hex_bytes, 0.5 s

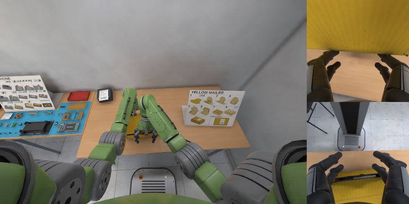R -48 697 213, -7 89 -44, -99 -10 -5, 75, tips 19 -46 146, 18 45 146, -18 46 147, -18 -47 147. L -116 802 453, 13 99 3, -99 13 -9, 93, tips 18 55 147, 18 -54 147, -18 -54 147, -18 54 147. Base. Head 0 55. Camera 869, 0 82 57, 100 0 0

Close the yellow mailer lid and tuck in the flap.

5F17D596880759A7C16728008008008008008008008128028008008007FA802804800800800424800800800800800800800800800800800800800800800800800
